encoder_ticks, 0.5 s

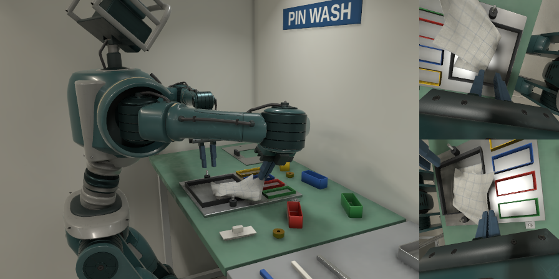R joints 88 42 -97 99 -68 71 -41, 423 -106 85, -22 38 -90, 97 8 -21, 2. L joints 80 34 -86 130 83 -80 5, 300 37 96, -3 -23 -97, -100 0 3, 22. Torso joints 401. Base. Camera -64 -991 484, 33 91 -27, 94 -35 -4
3051,2530,940,3175,1275,2856,1580,2,2957,2435,1068,3524,2993,1134,2109,22,401,0,0,2048

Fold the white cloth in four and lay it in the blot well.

3051,2530,940,3176,1274,2856,1580,0,2951,2337,1113,3121,3229,1035,1808,23,401,0,0,2048
